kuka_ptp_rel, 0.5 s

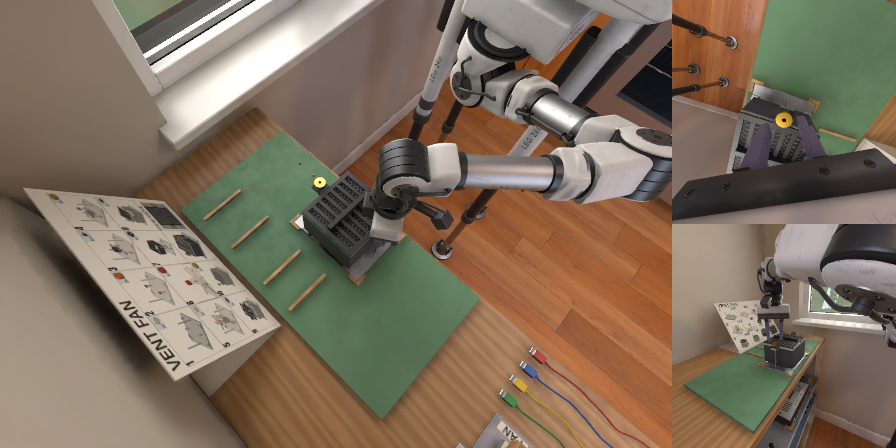R joints -75 111 76 116 65 93 12, 637 81 975, -1 0 -100, 83 55 -1, 37. Torso joints 551. Base. Camera 896 201 1625, -29 -27 -92, -71 70 2

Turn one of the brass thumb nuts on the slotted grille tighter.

PTP_REL {A1 -0.12, A2 -0.53, A3 0.85, A4 0.68, A5 0.82, A6 -0.70, A7 -0.17}
